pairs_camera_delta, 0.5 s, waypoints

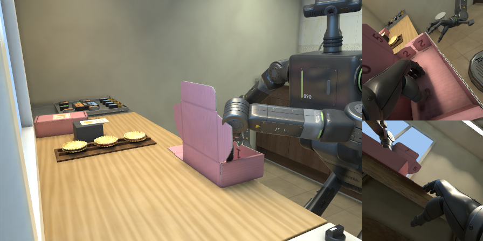R 126 143 1213, -73 48 -49, -28 -86 -43, 94, tips 15 -8 124, 21 101 126, 4 101 125, -12 102 121, -27 97 106. L 128 146 905, 11 95 30, 48 21 -85, 42, tips 14 -19 123, 21 -77 125, 4 -76 124, -13 -78 122, -28 -80 109. Base. Camera 1223, -3 -97 -24

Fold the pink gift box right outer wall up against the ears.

R: position x=+6 y=+13 z=-3 rotation rx=-0.8 ry=-0.2 rz=+0.9 grip=-1 thumb thumb_x=+0 thumb_y=+0 thumb_z=+0 index index_x=+0 index_y=+0 index_z=+0 middle middle_x=+0 middle_y=+0 middle_z=+0 ring ring_x=+0 ring_y=+0 ring_z=+0 little little_x=-1 little_y=+3 little_z=-2 | L: position x=+4 y=+15 z=+1 rotation rx=-0.2 ry=+0.4 rz=-1.4 grip=+2 thumb thumb_x=+1 thumb_y=+1 thumb_z=+1 index index_x=+0 index_y=+1 index_z=+0 middle middle_x=+0 middle_y=+1 middle_z=+1 ring ring_x=+0 ring_y=+1 ring_z=+0 little little_x=+0 little_y=+0 little_z=+0 | base forward=+0 left=+0 turn_left=+0.0
